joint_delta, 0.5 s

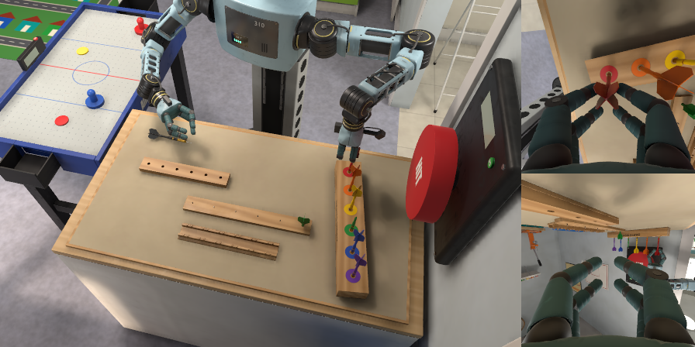R joints 8 45 -25 117 -76 38 30, 452 -51 121, 33 92 -19, -94 34 0, 15, tips 18 -16 131, 19 16 131, -19 16 131, -19 -16 131. L joints 71 106 -67 124 95 -94 -151, 314 445 145, -4 5 -100, 98 18 -3, 18, tips 19 17 130, 19 -18 130, -19 -15 130, -19 15 130. Torso joints 640. Base. Camera 1136 592 1142, -51 -28 -81, -48 88 0

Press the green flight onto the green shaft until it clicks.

R500500500500500500500501t500500500i500500500m500500500r500500500 L512496528493518464499502t499501501i500499501m500497501r500503501 B500500500
